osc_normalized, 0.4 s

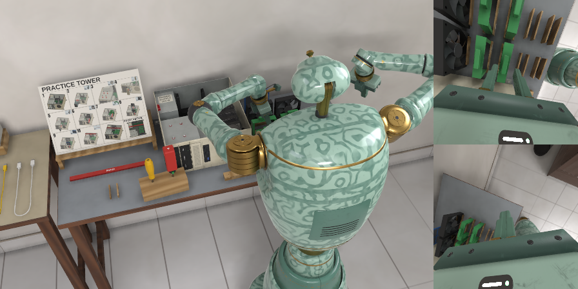R 386 -338 1080, 20 -27 -94, -82 -58 -1, 0. L 503 22 933, 0 -26 -97, -100 -1 0, 34. Base. Camera -878 482 2238, 70 -12 -70, -22 -97 -6

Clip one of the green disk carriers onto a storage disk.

[0.000, 0.000, 0.000, 0.000, 0.000, 0.000, 1.00, 0.002, -0.020, -0.173, -0.007, -0.011, 0.000, 0.39, 0.000, 0.000, 0.000]
